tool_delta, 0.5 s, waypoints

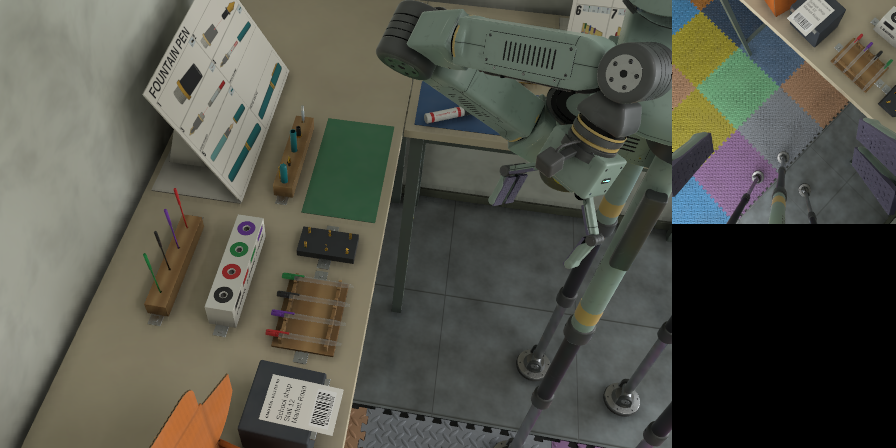R 263 746 584, -33 91 -23, -55 2 83, 120. Camera 1865, 0 78 63, 100 0 0

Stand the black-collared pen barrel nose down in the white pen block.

R514523515499495507457
